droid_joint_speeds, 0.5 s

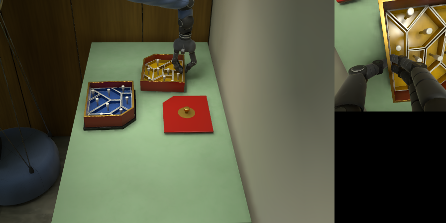R joints 79 16 -108 35 -69 11 -42, 1011 -278 862, 0 0 -100, -91 42 1, 2, tips 0 -15 176, 15 7 177, -15 11 178. Torso joints 883. Base. Camera 520 -1939 1955, 19 76 -62, 97 -23 2

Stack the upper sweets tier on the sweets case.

[-0.09, 0.18, 0.37, 0.23, -0.12, -0.34, 1.16, 1.00, 0.000, 0.000, 0.000, 0.000, 0.007, 0.005, 0.000, -0.007, -0.005, 0.000, 0.000, 0.000, 0.000]
